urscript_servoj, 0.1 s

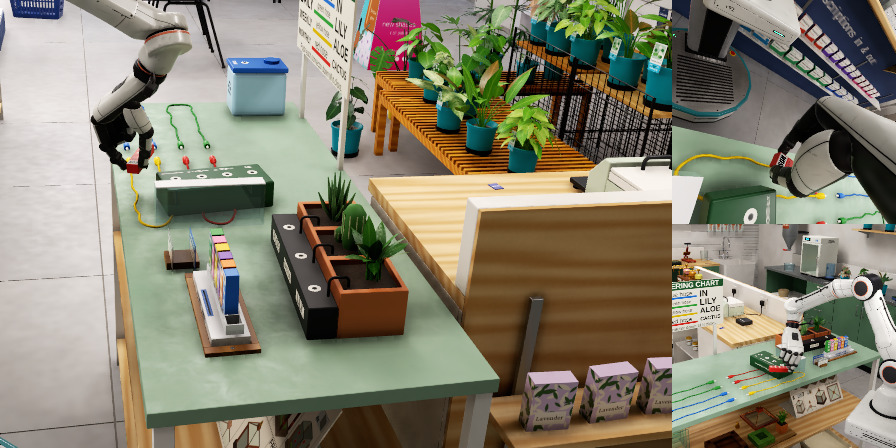R joints 9 25 96 -129 -94 48, 571 -10 93, 27 3 -96, -72 67 -18, 7, tips 21 46 176, 22 88 178, 10 62 91, -14 59 81, -31 59 73. Torso joints 505. Base. Camera -108 -1657 773, 54 73 -41, 82 -56 7
servoj([0.1633, 0.4368, 1.6684, -2.2495, -1.6345, 0.8367])
rq_move(242)
set_thumb([0.021, 0.046, 0.176])
set_index([0.022, 0.088, 0.178])
set_middle([0.010, 0.062, 0.091])
set_ring([-0.014, 0.059, 0.081])
set_little([-0.031, 0.059, 0.073])
set_torso([0.505])
set_base([0.000, 0.000, 0.0000])

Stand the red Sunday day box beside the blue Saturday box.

servoj([0.2321, 0.3962, 1.7011, -2.1755, -1.6324, 0.8927])
rq_move(255)
set_thumb([0.024, 0.071, 0.168])
set_index([0.026, 0.062, 0.169])
set_middle([0.009, 0.063, 0.089])
set_ring([-0.014, 0.061, 0.080])
set_little([-0.030, 0.059, 0.073])
